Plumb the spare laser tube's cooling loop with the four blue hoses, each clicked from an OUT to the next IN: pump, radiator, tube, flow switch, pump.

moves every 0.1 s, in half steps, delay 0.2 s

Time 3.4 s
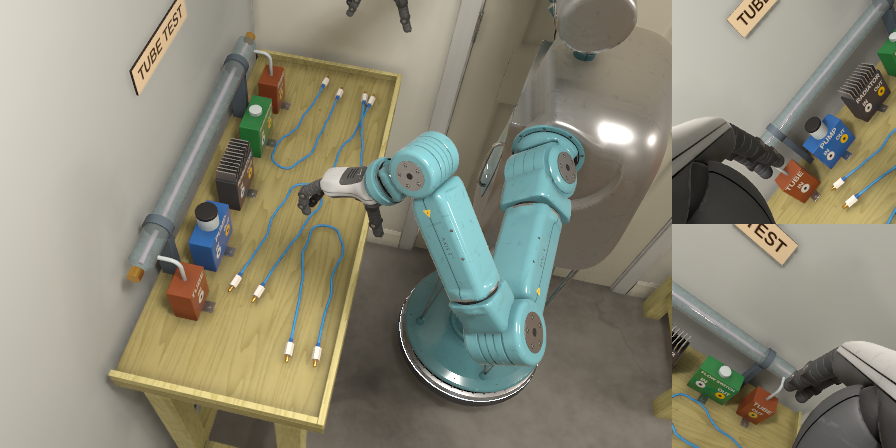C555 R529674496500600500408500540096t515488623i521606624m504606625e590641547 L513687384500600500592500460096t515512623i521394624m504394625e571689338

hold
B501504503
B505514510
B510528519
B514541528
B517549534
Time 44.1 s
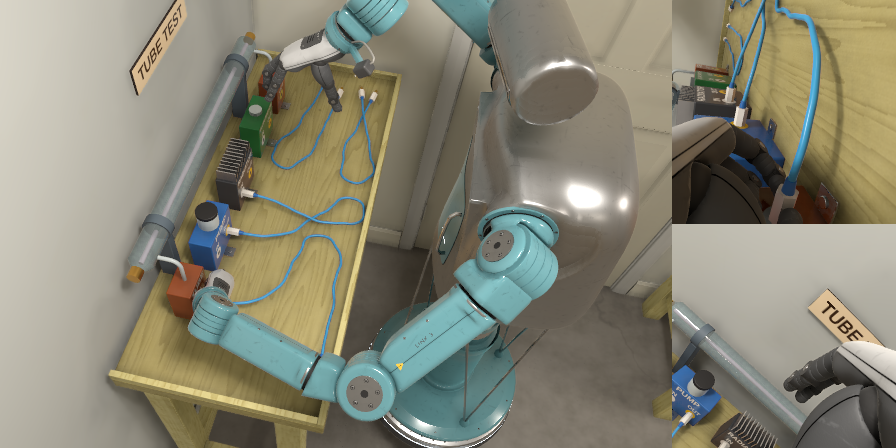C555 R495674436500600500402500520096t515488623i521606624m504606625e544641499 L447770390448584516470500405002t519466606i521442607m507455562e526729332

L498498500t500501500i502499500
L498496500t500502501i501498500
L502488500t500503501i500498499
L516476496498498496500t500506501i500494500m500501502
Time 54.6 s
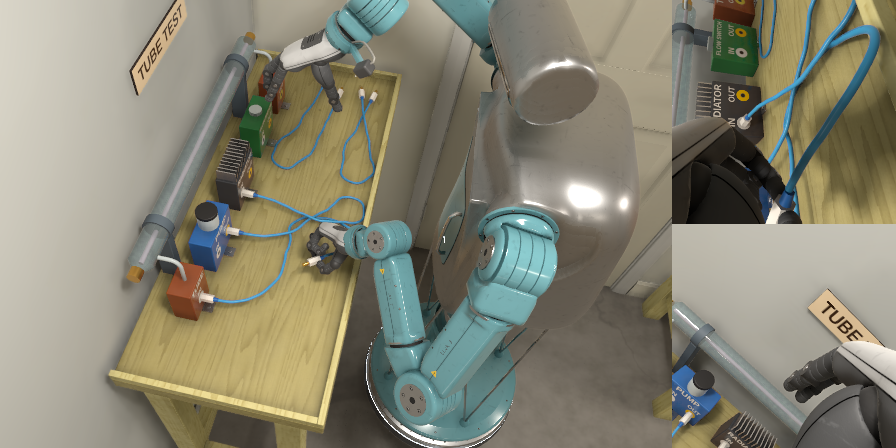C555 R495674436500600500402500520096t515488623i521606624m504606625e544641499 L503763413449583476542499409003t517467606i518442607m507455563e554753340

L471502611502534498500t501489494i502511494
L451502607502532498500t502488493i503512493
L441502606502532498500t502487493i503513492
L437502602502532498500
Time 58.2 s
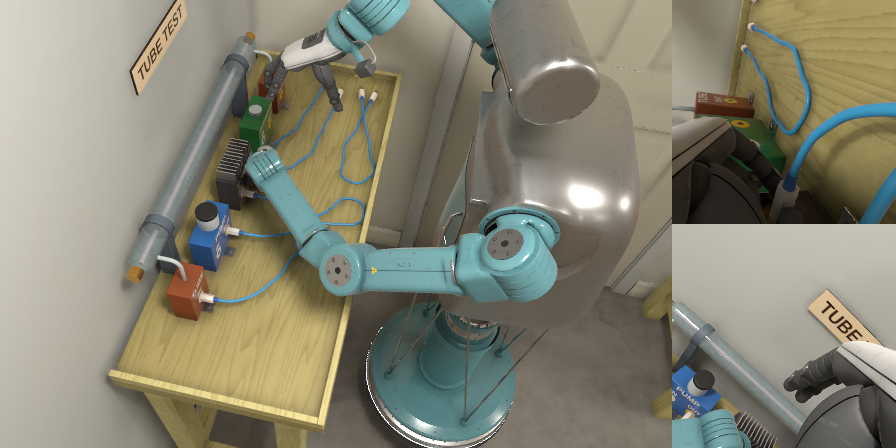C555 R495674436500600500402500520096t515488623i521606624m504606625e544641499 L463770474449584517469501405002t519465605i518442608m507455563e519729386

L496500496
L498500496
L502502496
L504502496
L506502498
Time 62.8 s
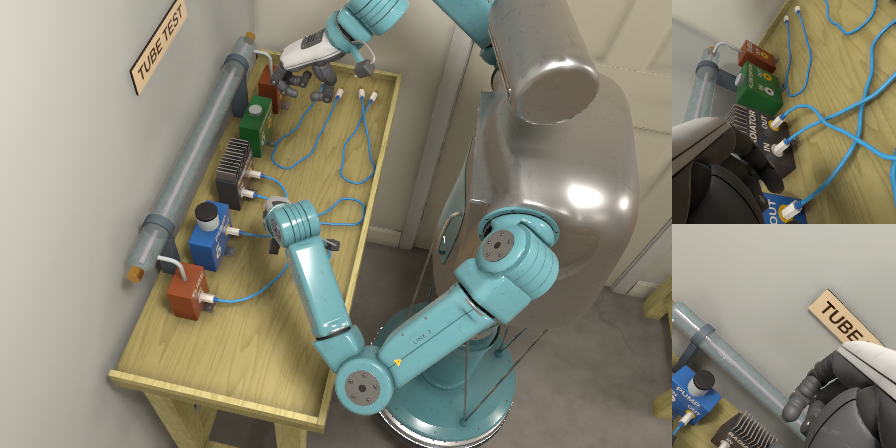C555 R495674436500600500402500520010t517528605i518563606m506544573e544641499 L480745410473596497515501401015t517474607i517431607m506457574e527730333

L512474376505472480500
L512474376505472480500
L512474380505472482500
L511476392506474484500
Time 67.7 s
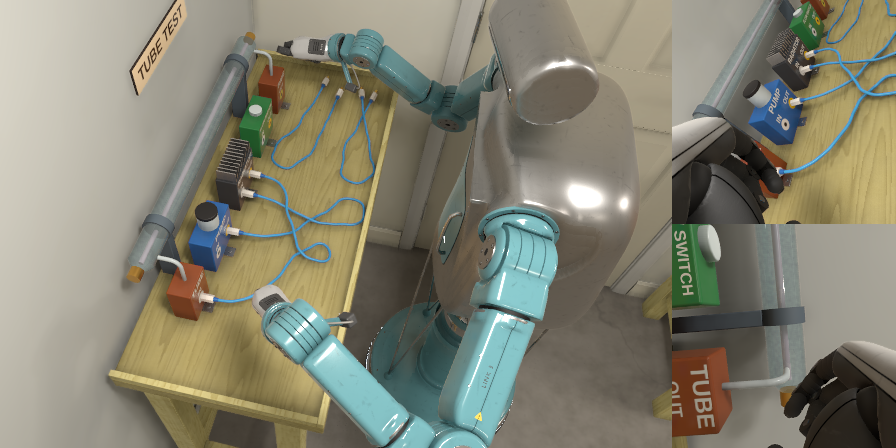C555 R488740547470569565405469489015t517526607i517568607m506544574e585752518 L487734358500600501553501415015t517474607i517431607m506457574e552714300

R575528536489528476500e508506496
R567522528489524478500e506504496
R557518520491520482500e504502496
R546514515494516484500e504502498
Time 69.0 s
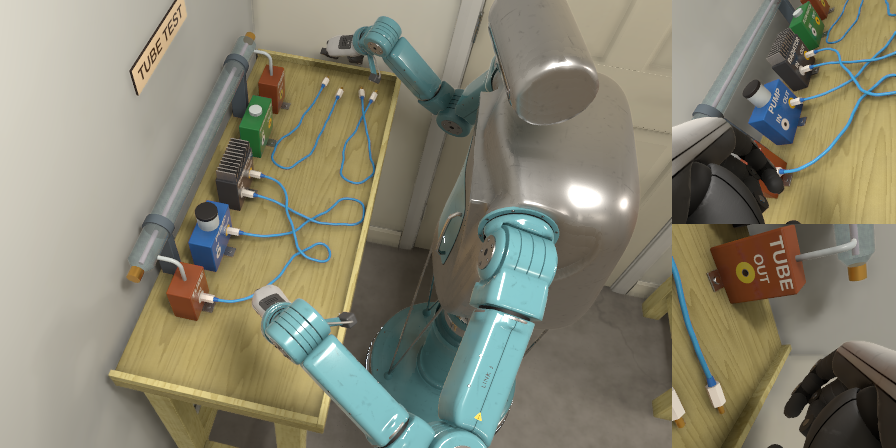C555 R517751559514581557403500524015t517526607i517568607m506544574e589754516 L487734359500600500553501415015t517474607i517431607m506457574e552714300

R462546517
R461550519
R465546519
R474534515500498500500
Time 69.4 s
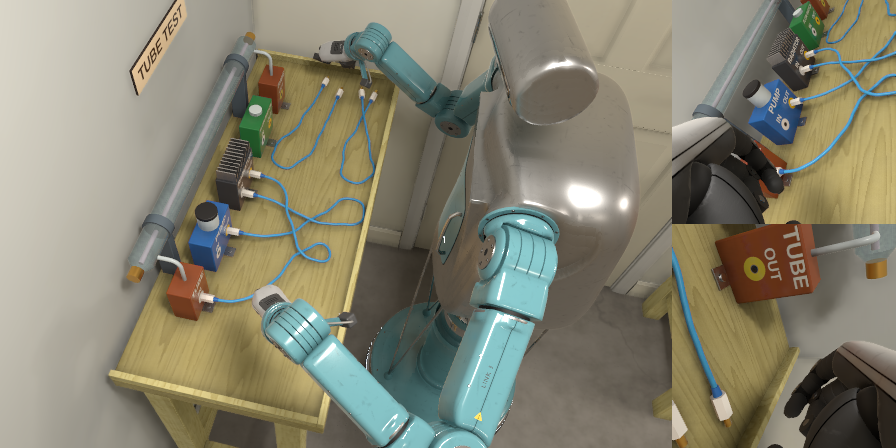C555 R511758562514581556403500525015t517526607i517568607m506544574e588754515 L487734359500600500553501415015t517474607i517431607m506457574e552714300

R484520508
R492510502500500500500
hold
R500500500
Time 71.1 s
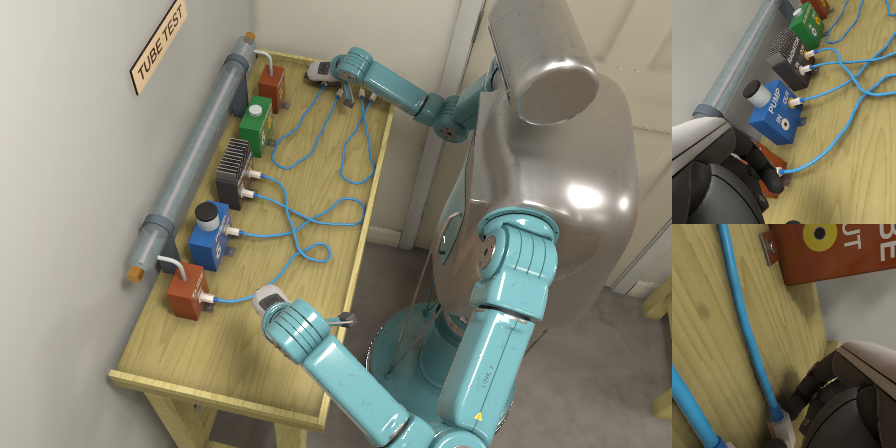C555 R506778567517581555404500529009t518530607i518564608m506544574e587755512 L487734359500600500553501415015t517474607i517431607m506457574e552714300

Rt500502500i501495500
Rt500499499i500499499
Rt500504497i501494496m500500499
R500502500t501510495i502489494m500500497
R500496500t502514493i503487492
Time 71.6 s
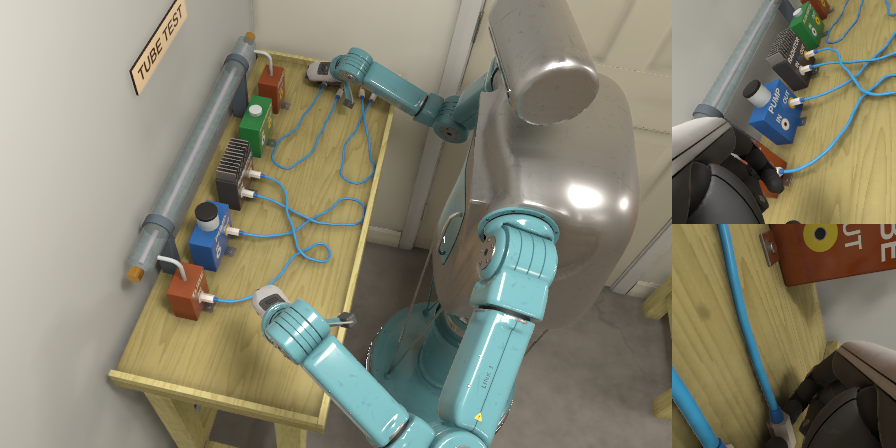C555 R506778567517581556404500529006t518531607i518560608m506544574e587755512 L487734358500600501553501415015t517474607i517431607m506457574e552714300

R500484498500496500500t501509496i502491496m500500497
R498468492500490500500t500506498i500494498m500500497
R496456486500480500500m500500497
R489448476500464500500m500500497
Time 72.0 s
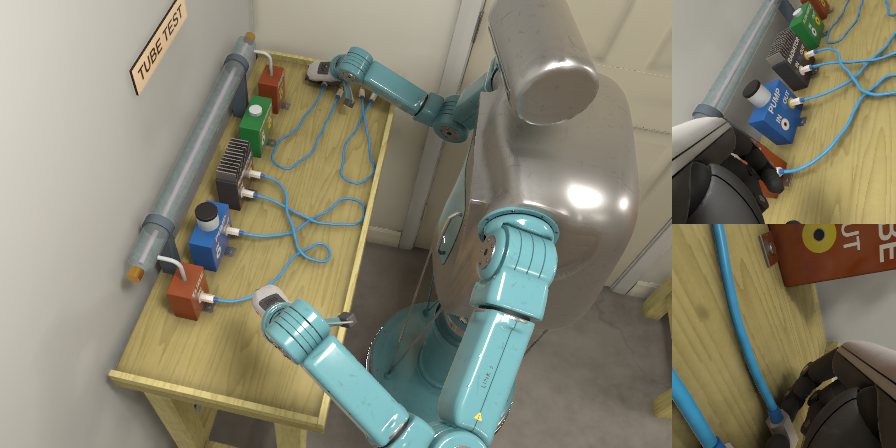C555 R506777566516581556404500528002t518533605i521558607m506544571e587755512 L487734359500600501553501415015t517474607i517431607m506457574e552714300

R489448466498450500500m500500497
R489462460496438500500t501506497i501493497m500500497
R491480458496428500500t501507496i502492496m500500497
R491492458498424500500t501509495i502491495m500500497
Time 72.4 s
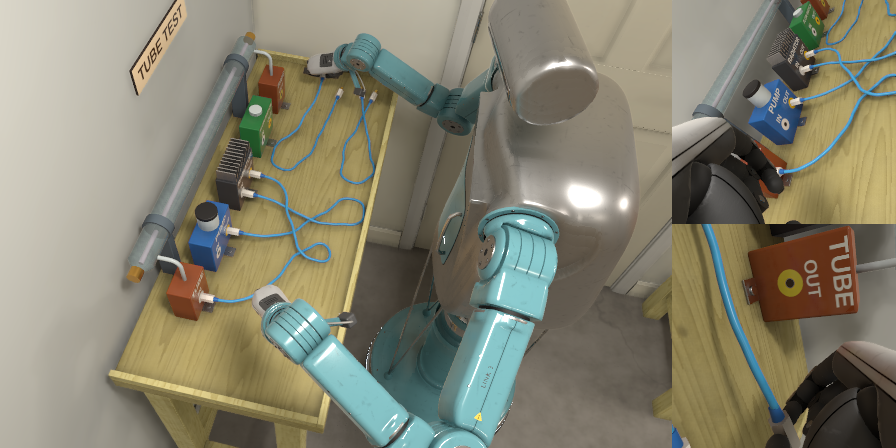C555 R503766561503582558400500504002t518533606i518558608m506544567e590753518 L487734359500600501553501415015t517474607i517431607m506457574e552714300

R493498458498424500500t501510494i502490494m500501498e531470549
R491500460496422500500t501511494i502488493e515466546
R487500464496422498500t501512493i502487492m500501499e497462544
R481502471496424498500e475462539
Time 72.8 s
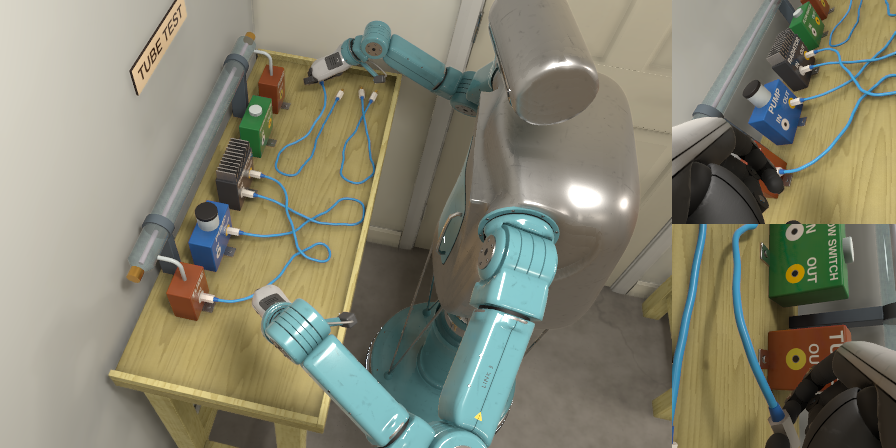C555 R501764553477582552409501458002t518534606i519558608m506544564e598747529 L487734359500600501553501415015t517474607i517431607m506457574e552714300

R475506473496424498500t501514493i500485492e455466529
R469512475498428500500e436472516
R465520479498436500500
R463526483500454498500
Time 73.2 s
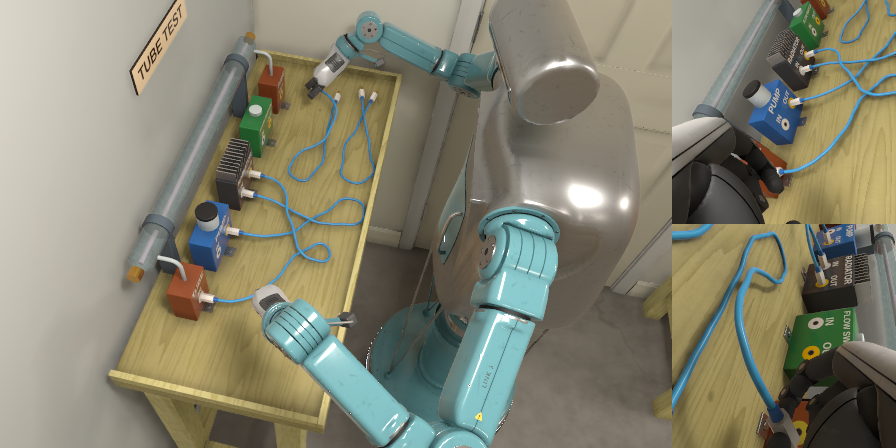C555 R496765544452584527452500412002t518534605i522557607m506545563e594740537 L487734359500600500553501415015t517474607i517431607m506457574e552714300

R464524491500470500500t502512494i500487492
R474516497500484500500t502508497i499491495
R486508500t502506497i499493496
R494502500t501506497
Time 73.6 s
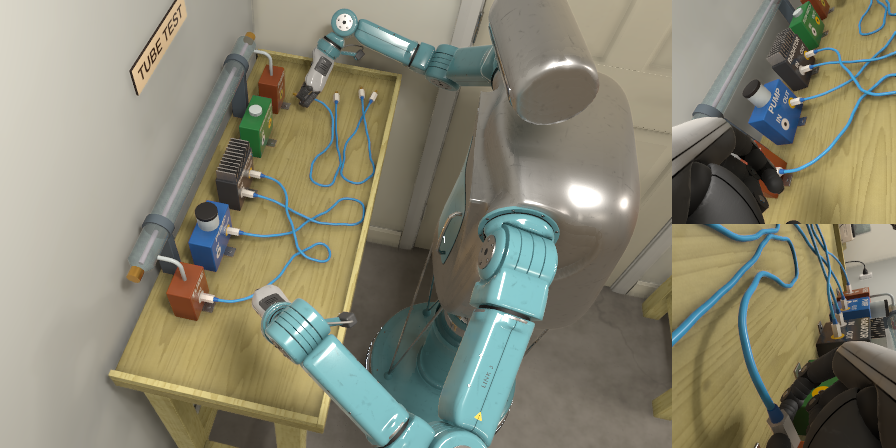C555 R488769540446584507486500401002t518534606i520557608m506545563e579735536 L487734359500600500553500415015t517474607i517431607m506457574e552713300

hold
R500500500
hold
R500500502
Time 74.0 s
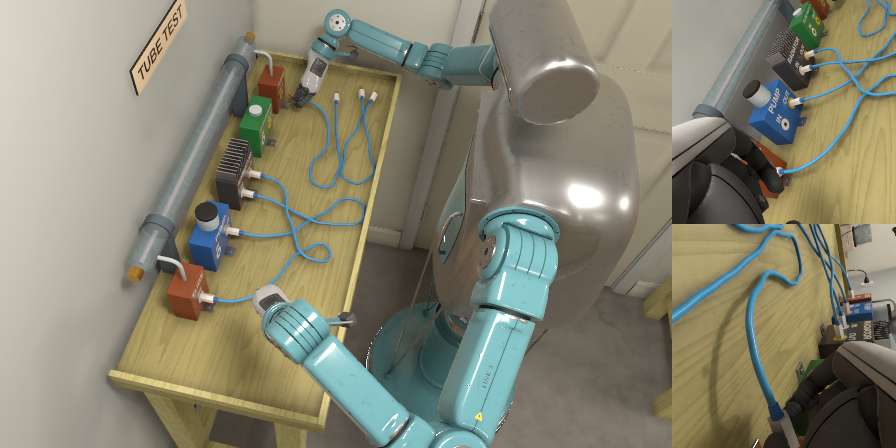C555 R486770540446584506488500401003t519534606i518558608m506545563e576734536 L487734359500600500553501415015t517474607i517431607m506457574e552713300

R490502502500494500500
R482504503500488500500
R480502501
R484500502
R488500502502500500500
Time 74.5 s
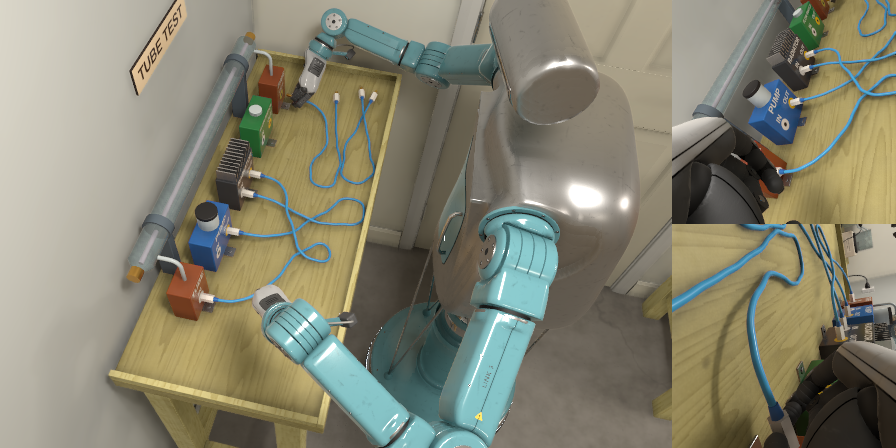C555 R484771540446584504492500400003t519534606i518558608m506545563e572733535 L487734359500600500553501415015t517474607i517431607m506457574e552713300

R488498502
R488496502
R488494502
R484496502
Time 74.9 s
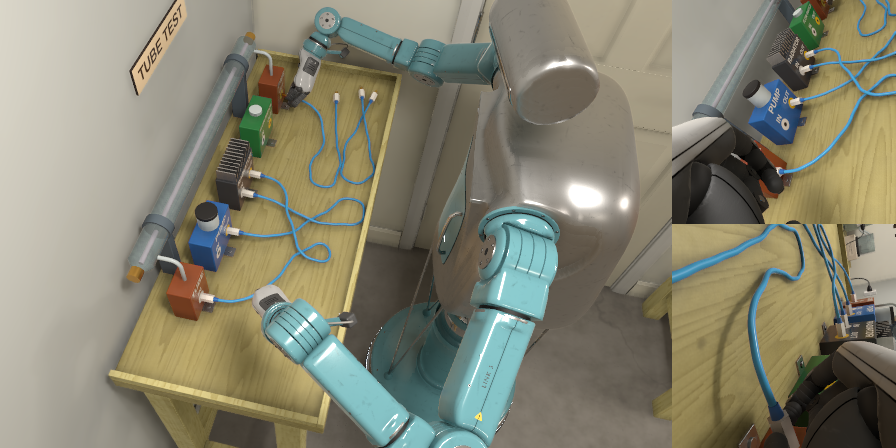C555 R481771540446584504493500400003t519534606i518558608m506545563e569731534 L487734359500600500553501415015t517474607i517431607m506457574e552713300

R482496505500498500500t500508497i502491496
R480496507t499509496i502490495
R478496507500498500500t499511495i502489494
R480498505500496500500t499512494i502487492
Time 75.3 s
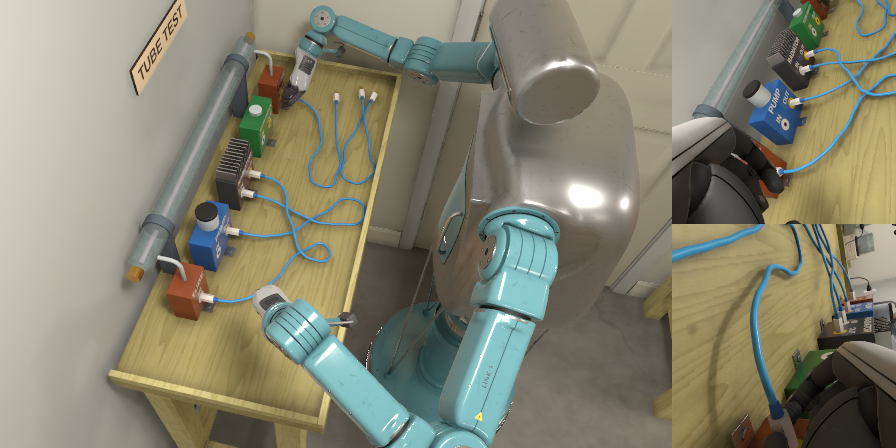C555 R478770541446584503494500400003t520534606i518558608m506545563e565729534 L487734358500600500553501415015t517474607i517431607m506457574e552713300

R484496504t499513493i503486491
Rt498513493i503485491
R488498502
Rt497513493
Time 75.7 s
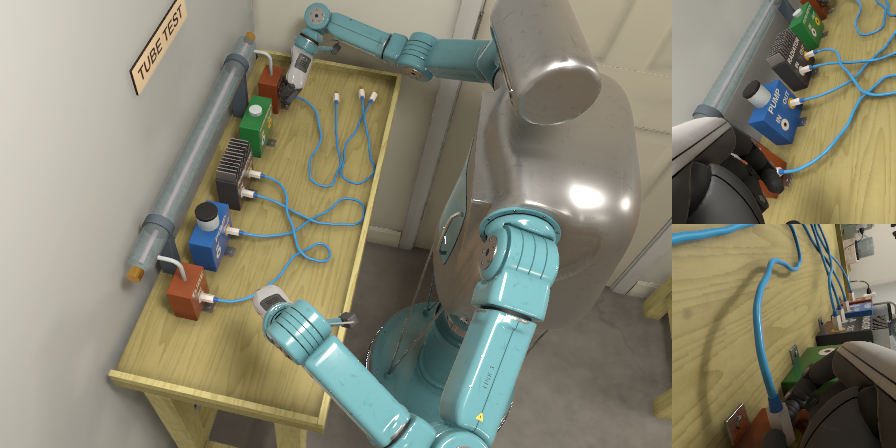C555 R476770541447585502496500400002t522535606i521558608m506545563e561726533 L487734358500600501553501415015t517474607i517431607m506457574e552713300

hold
hold
R492498502
R496500502
R500502500
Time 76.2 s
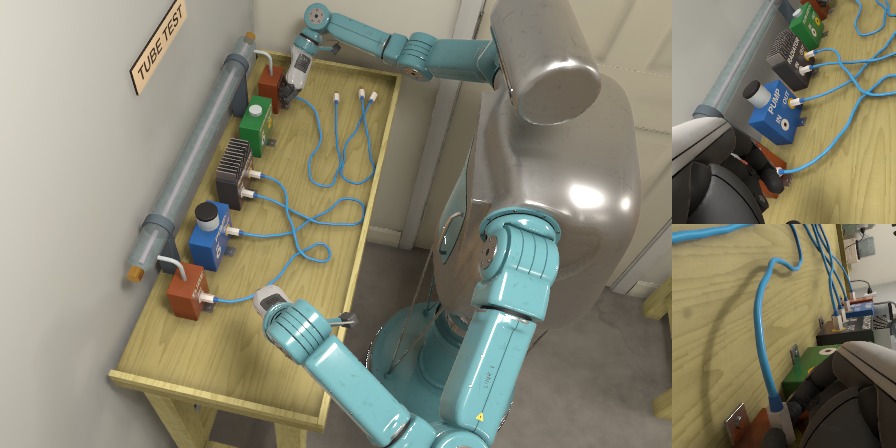C555 R476770541447585503496501400002t522535605i518558608m506545563e561726533 L487734358500600501553501415015t517474607i517431607m506457574e552713300

R502502500
R504504500
R504504498500498500500
hold
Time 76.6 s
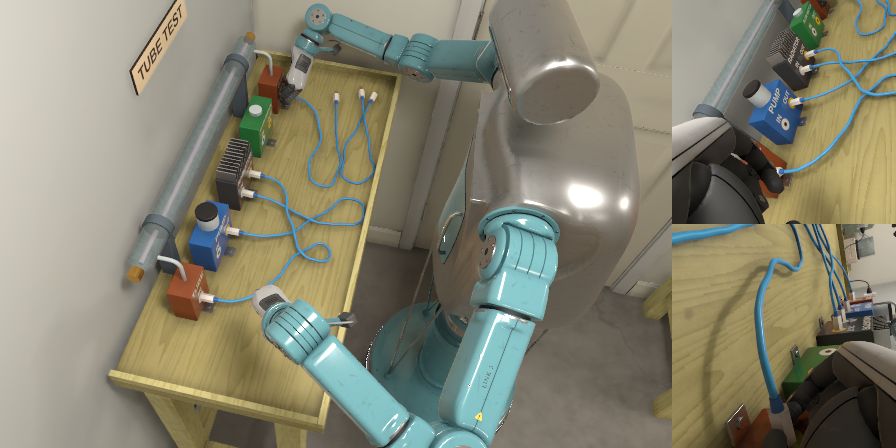C555 R476770541446584503496500400002t521535606i518558608m506545563e562727533 L487734358500600500553501415015t517474607i517431607m506457574e552713300

hold
R502502500t499510495i502489494
Rt500504498i501496498
R500502500t500499500i500501500
R500500500500500500500t500499500
R500496500t500498500i500501500
R502492500t500497500i500502499
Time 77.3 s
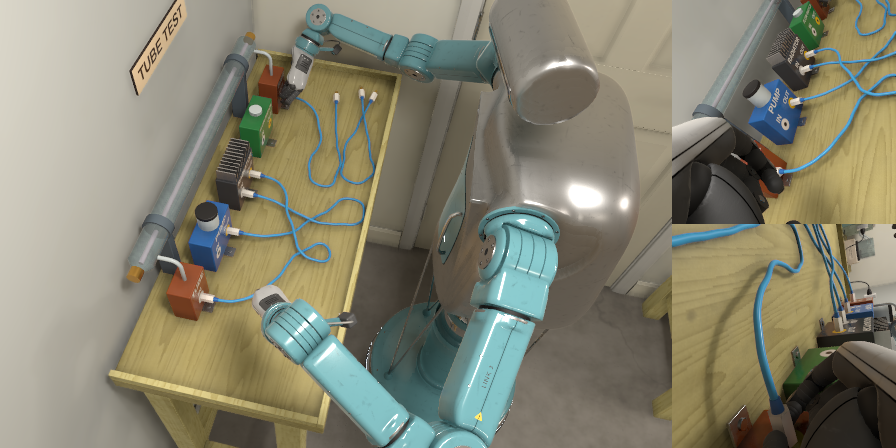C555 R477770541446584502496500400003t521534606i518559609m506545563e563727533 L487734358500600501553501415015t517474607i517431607m506457574e552713300

R510480498t499494500i499507499m500500502
R522466497t497493499i499510498m500499506
R544452493t497494500i499507499m500498507
R566440486t498498501i500503500m500499507
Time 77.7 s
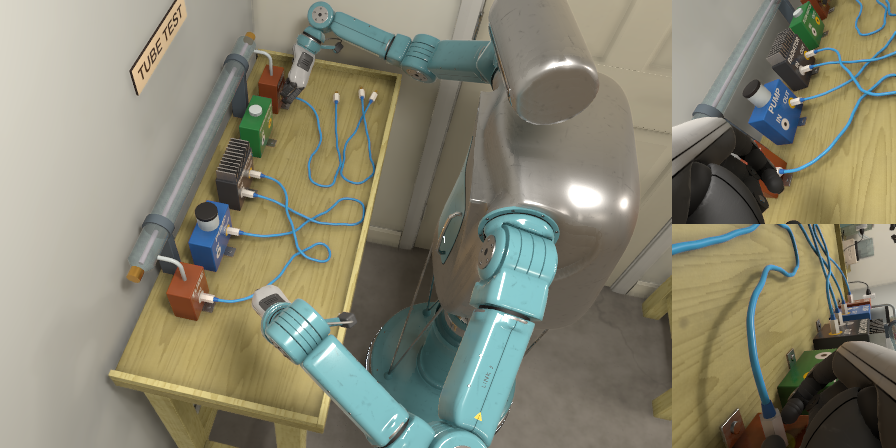C555 R478767541446584503496500400010t520529606i518564608m506545564e564728534 L487734358500600501553501415015t517474607i517431607m506457574e552713300

R587434481500500500500t499500501m500500506
R597432481
R597436481i500499500
R589442481m500500501
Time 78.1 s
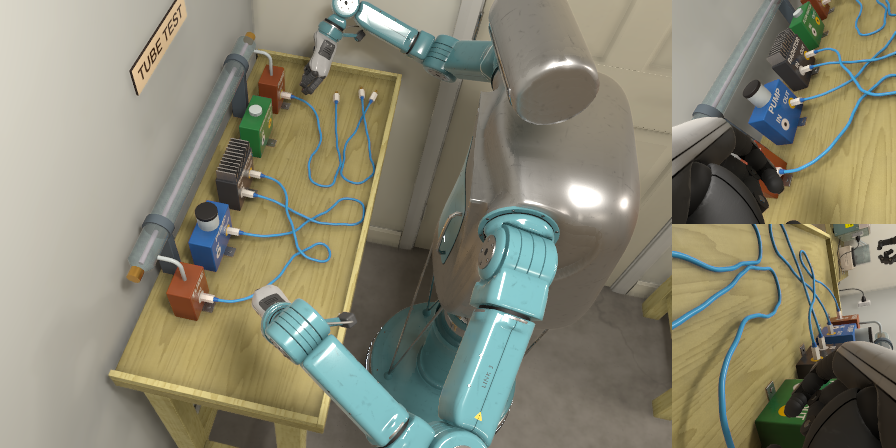C555 R494754538446584504495501400016t518525606i517569608m506543572e579731540 L487734359500600501553501415015t517474607i517431607m506457574e552713300

R568458486
R542476491
R518490497
hold
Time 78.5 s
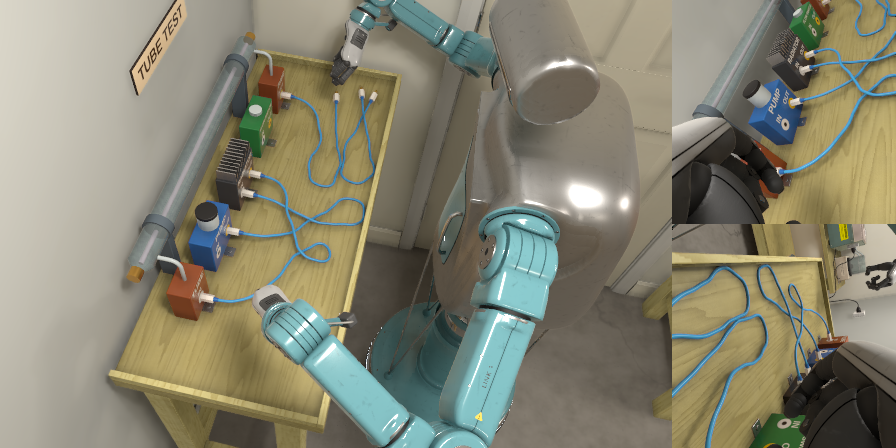C555 R510744534446584504495501400015t517526606i517568608m506543574e595731544 L487734358500600501553501415015t517474607i517431607m506457574e552714300

hold
hold
B500501499
B500510490
B499523477
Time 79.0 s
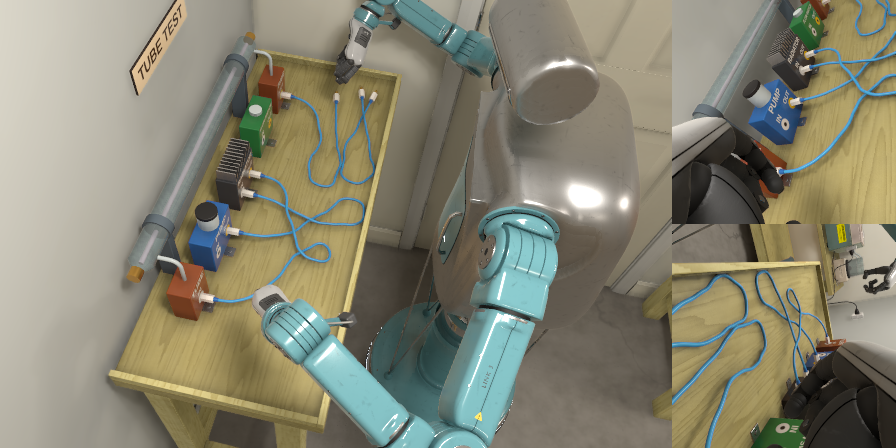C555 R512743534446584503496501400015t517526606i517568608m506543574e597731545 L487734359500600501553501415015t517474607i517431607m506457574e552713300

R500498494 B499534467
B499534467
B500523478
hold
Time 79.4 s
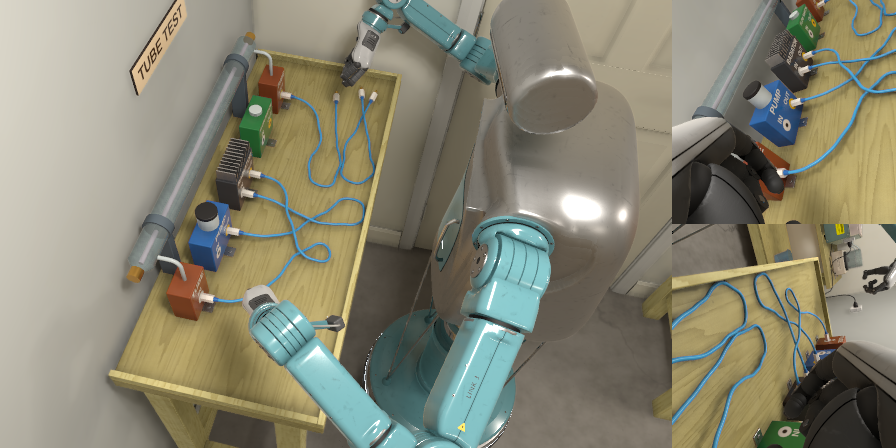C555 R517743531446584506490500401015t517526606i517568608m506543574e603731536 L482734357500600500548500412015t517474607i517431607m506457574e543713295

hold
hold
hold
hold
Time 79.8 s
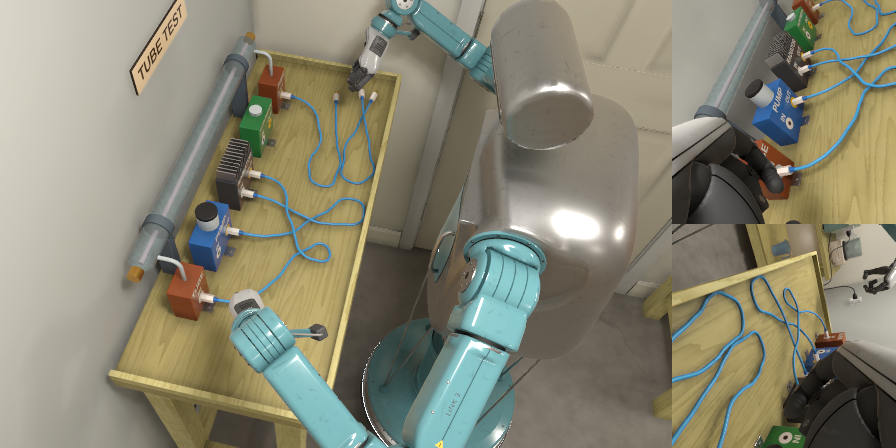C555 R520743529446584508485501401015t517526606i517568608m506543574e606731530 L478734356500600500545500410015t517474607i517431607m506457574e537713292

hold
hold
R494504510500514500500
R489508522500530502500
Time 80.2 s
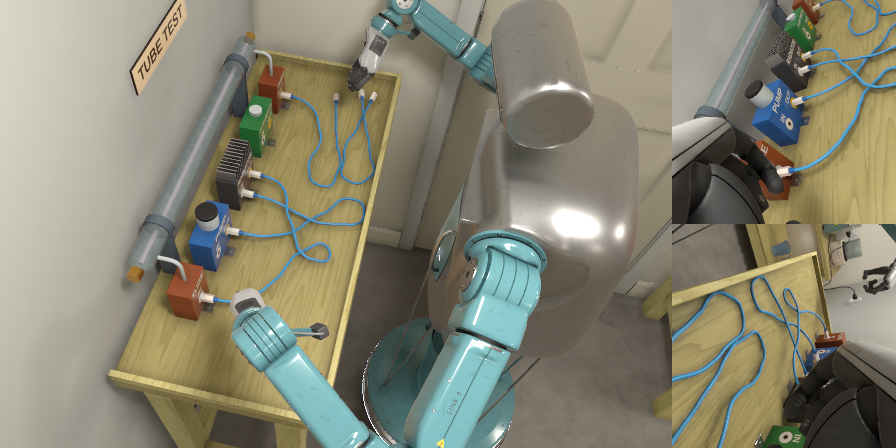C555 R520743529446584508486501401015t517526606i517568608m506543574e606731531 L478734357500600501545501411015t517474607i517431607m506457574e537713292

R485516530500550502500
R485526534500564502500
R487530530502572502500
R489534524502574502500e517540463
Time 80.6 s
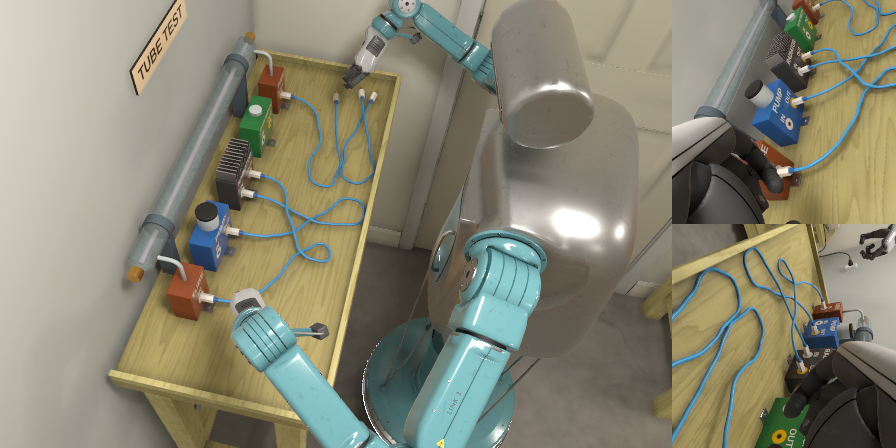C555 R518745533449584519465500406015t517526606i517568608m506543574e609733529 L478734356500600501545501411015t517474607i517431607m506457574e537713292

R489536522502574502500e505546456
R491538520502576502500e491546450
R491538520502574502500e478546447
R489538522504572502500e464546445
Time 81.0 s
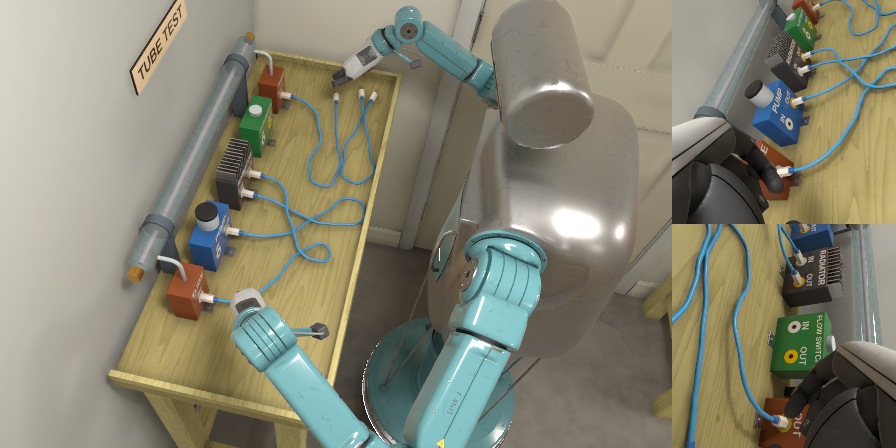C555 R516752540465583544422500437015t517526606i517568608m506543574e612740522 L478734356500600501545501411015t517474607i517431607m506457574e537714292

R487542526504564502500
R485544526502554500500
R489536520502536500500
R492524512502520500500
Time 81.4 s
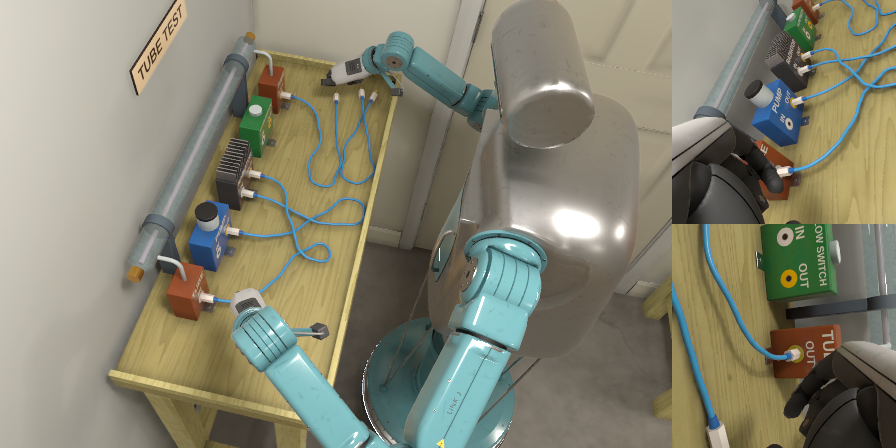C555 R515760546491582557401500484015t517526606i517568608m506543574e606750511 L478734356500600500545500411015t517474607i517431607m506457574e537714292

R498512506
R498504502500502500500
hold
R500500500
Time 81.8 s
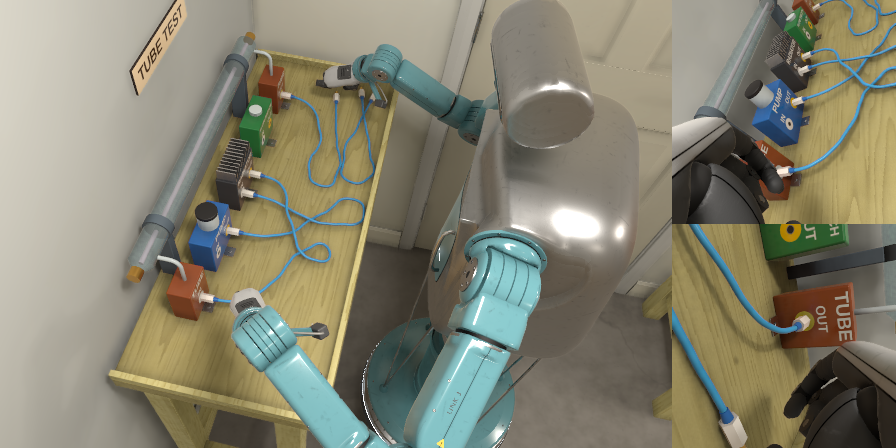C555 R514766549501582558400500503015t517526606i517568608m506543574e601752506 L478734356500600500545501411015t517474607i517431607m506457574e537713292

R500502500
R500512502
R500526502500496498500
R500540504500494498500
R500544504500492500500
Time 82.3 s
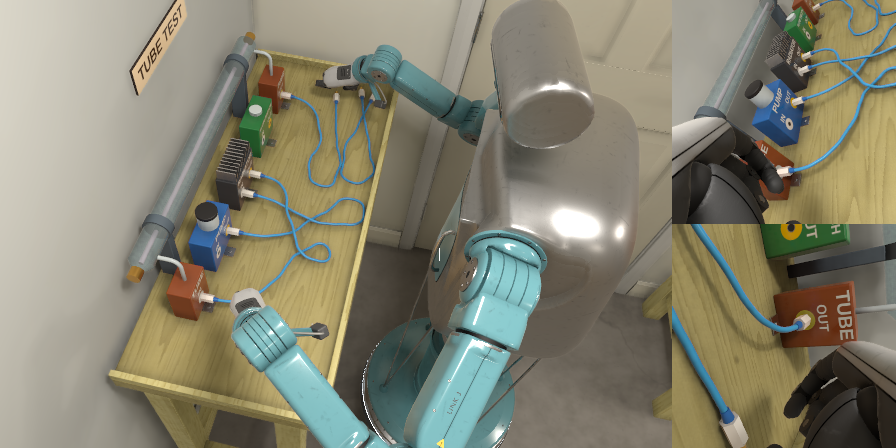C555 R514766549501582558400499503015t517526606i517568608m506543574e601752506 L478734356500600501545501411015t517474607i517431607m506457574e537713292

R500538502
R500528502t500503500i500497500
R500518500t500505500i500495500
R500510500
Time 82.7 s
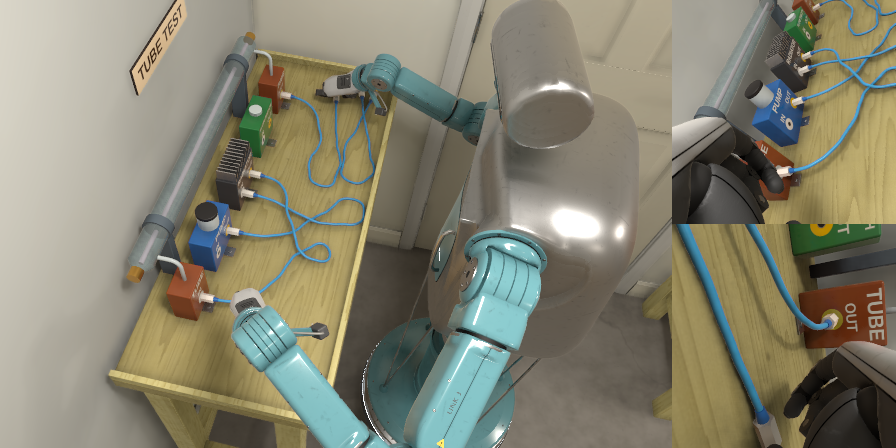C555 R513775550499582558400500498015t517526606i517568608m506543574e604753506 L478734356500600501545501411015t517474607i517431607m506457574e537713292

R500506500i500495500
R500504500t500502500i500495500
Ri501495500
Rt500502500i500495500
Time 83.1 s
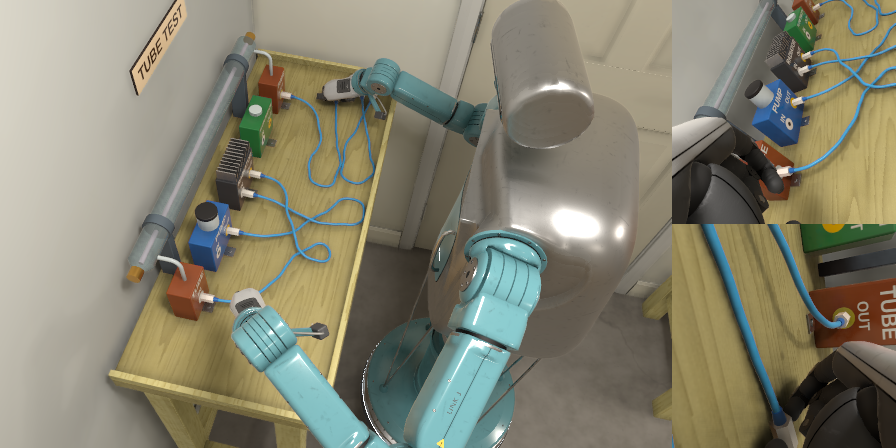C555 R513778550499582558400500498008t517530606i518563608m506543574e604753505 L478734356500600501545501411015t517474607i517431607m506457574e537713292

Rt500499500i500499500
Rt501504497i501495497m500500499
Rt501510495i502491494m500500497
R500496500t502514493i503487492
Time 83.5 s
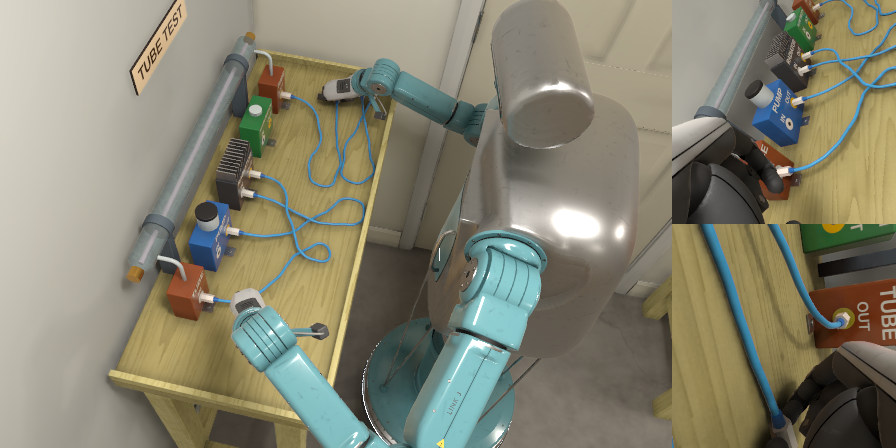C555 R513778550499582558400500498005t517531607i518560608m506543574e604753505 L478734356500600501545501411015t517474607i517431607m506457574e537713292

R498486498502498500500t501509496i502491496m500500497
R496470494502492500500t500505498i500494498m500500497
R494456486500482500500m500500497
R489446472498470500500m500500497
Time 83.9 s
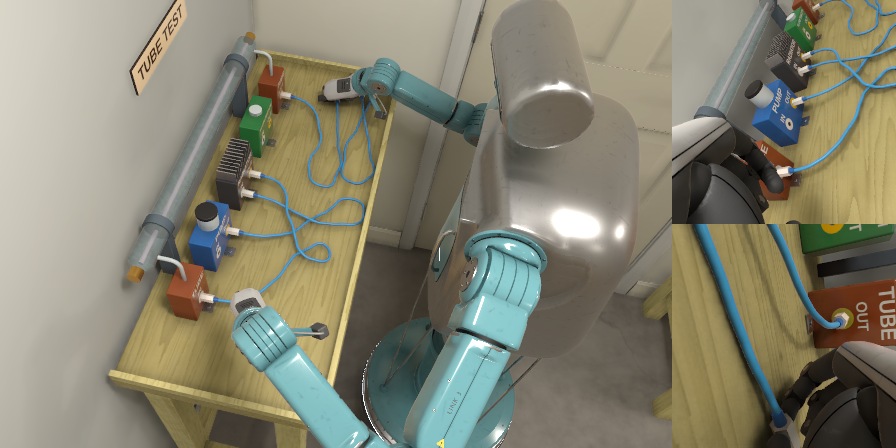C555 R513777550499581558400500498002t518533605i521558606m506543571e604753505 L478734356500600501545501411015t517474607i517431607m506457574e537714292

R485446456498458498500m500500497
R484458432498448498500t501506497i501494497m500500497e509478532
R483474412496442500500t501507496i502492496m500500497e509484522
R483490394496438500500t501509495i502491495e505488518
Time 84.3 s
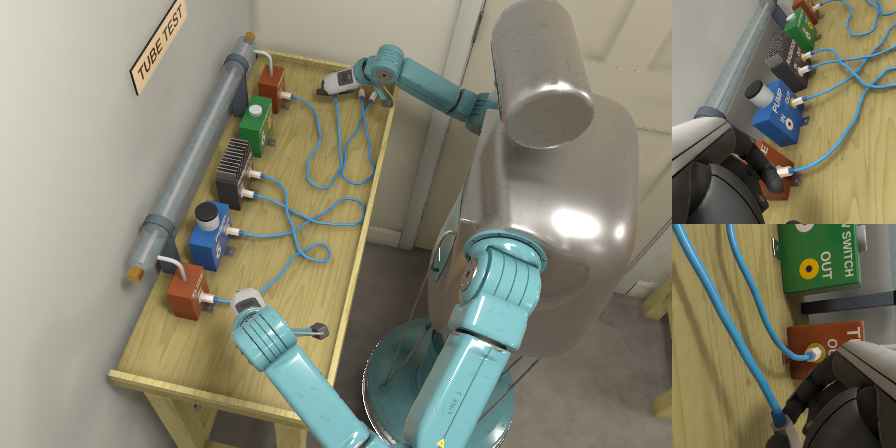C555 R511766544487582556403501477002t518533606i518558607m506544567e606749512 L478734356500600501545501411015t517474607i517431607m506457574e537713292

R479498387496434498500t501510495i502490495m500501498e494488516
R465500393498434498500t501511494i502488494e470488515
R449502403498436498500t501513493i502487493e444488512
R430506420496438498500m500501499e416486504
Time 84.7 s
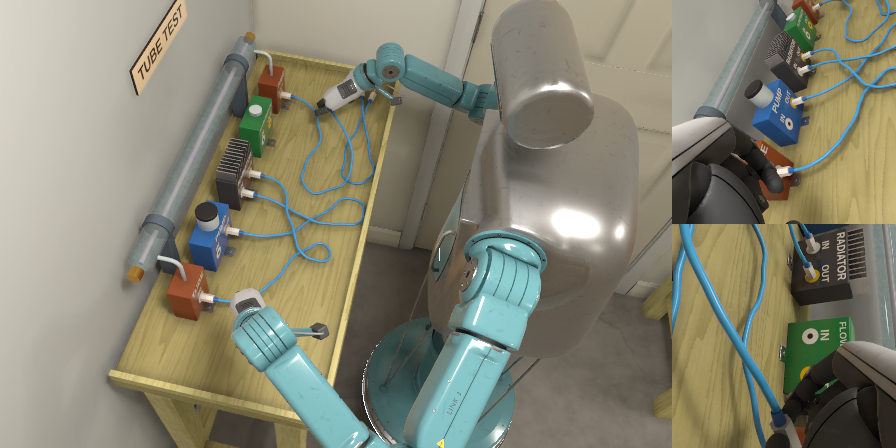C555 R506763522465583544423501437002t518534606i519558607m506544564e606746516 L478734356500600501545501411015t517474607i517431607m506457574e537714292

R416510434496440498500t502514493i499486492
R418518450498444498500
R433526464498450498500
R449526477498462500500
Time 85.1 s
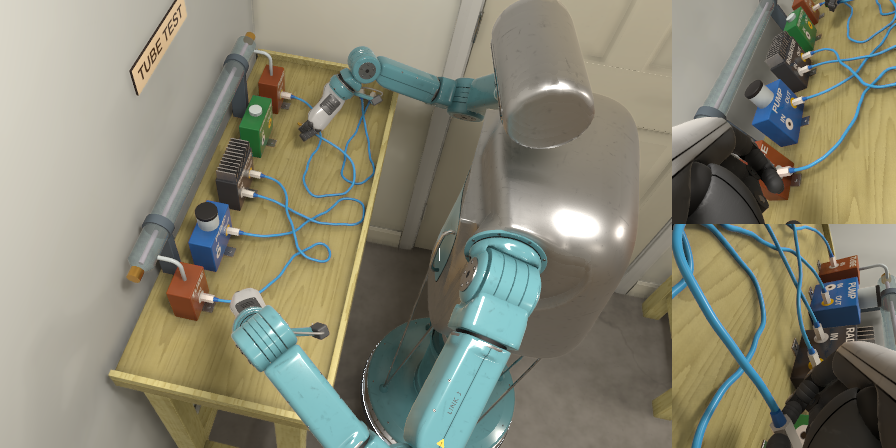C555 R491764504451584523459501409003t518534606i518558608m506545563e590743517 L478734356500600500545500411015t517474607i517431607m506457574e537713292

R464522489500476500500
R476516499
R486508500t501513493i502487493
Rt501509496i501491496
